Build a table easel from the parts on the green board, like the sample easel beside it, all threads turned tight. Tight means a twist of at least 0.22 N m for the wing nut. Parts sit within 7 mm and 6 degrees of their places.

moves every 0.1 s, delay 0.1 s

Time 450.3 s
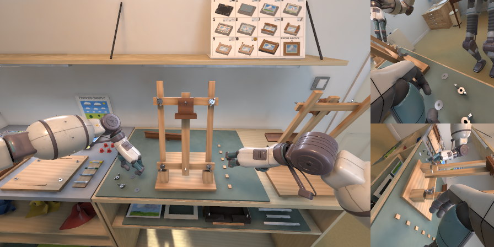C530 R565609356514581557405496530078t521509653i534607655m509607654e660597246 L443640373500600500410500544020t524470633i525414635m509446593e368560295 E500530

R500500500 L500515499
L500511501
L500508500
L500505499
hold
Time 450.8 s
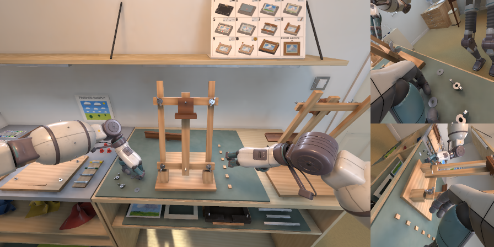C530 R565608356514581557405496530078t521509653i534607655m509607654e660597245 L443646373500600501410500544020t524470633i525414635m509446593e369563295 E500530

hold
L499502500
hold
Lt500496500i500503501
Lt500495500i500504501
hold
Li501505500
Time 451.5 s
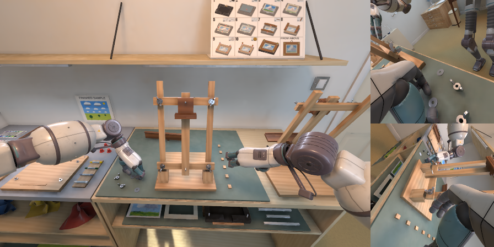C530 R565609356514581557405496530078t521509653i534607655m509607654e660597246 L443646373500600501410500544016t524466633i525416635m509446593e369564295 E500530

Li501505500
Lt500499500
Lt500498500i500504500
Lt500497500i500504501
Lt500497500i500504501
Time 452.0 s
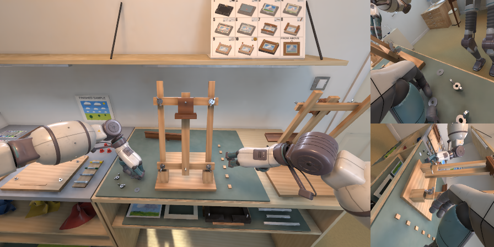C530 R565608356514581557405496530078t521509653i534607655m509607654e660597246 L443646373500600501410500544010t524464633i526421635m509446593e369563295 E500530

Lt500497500i501504501
Li501505500
Lt500497500i501505500
Lt500497500i500505500
Lt500501500i500501500
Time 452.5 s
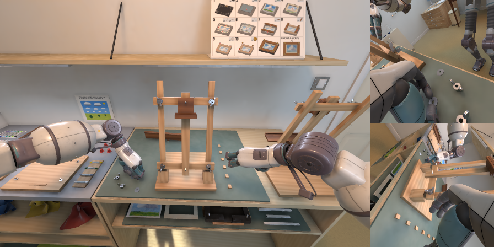C530 R565608356514581557405496530078t521509653i534607655m509607654e660597246 L443646373500600501410500544005t524460634i527425635m509446593e369563295 E500530

Lt500498499i500502499m500500498
Lt500498498i500503498m500501496
Lt500496498i500504499
Lm500500496
Lm500500496
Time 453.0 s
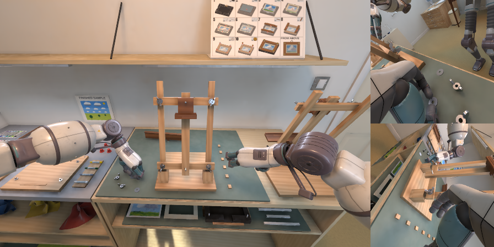C530 R565608356514581557405496530078t521509653i534607655m509607654e660597246 L443646373500600501410500544005t524461633i527426635m509446589e369563295 E500530

Lm500500496
Lm500500496
L499500500
L499497500m500500497
L499490500
